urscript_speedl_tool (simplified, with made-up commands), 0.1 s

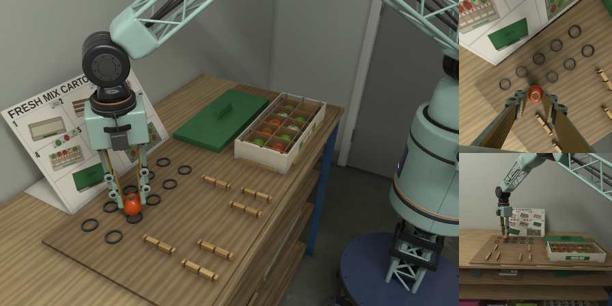R -234 603 678, -1 100 0, 96 1 28, 39. Base. Camera 695, 0 58 82, 100 -1 0

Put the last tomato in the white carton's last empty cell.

speedl(in_tool([0.049, 0.116, -0.150, -0.01, -0.01, -0.59]), a=5)
rq_move(205)
set_base([0.000, 0.000, 0.00])
